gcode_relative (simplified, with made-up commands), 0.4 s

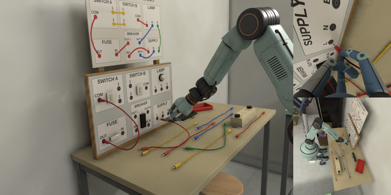R 567 -65 70, 71 24 -66, -70 24 -67, 13, tips 0 28 100, 8 -1 142, -7 0 141. Base. Camera -84 804 425, 65 -73 -21, -75 -66 -6

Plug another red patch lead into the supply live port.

G91 G1 X5.0 Y0.4 Z-0.5 A-0.2 B-2.5 C0.0 S10.8
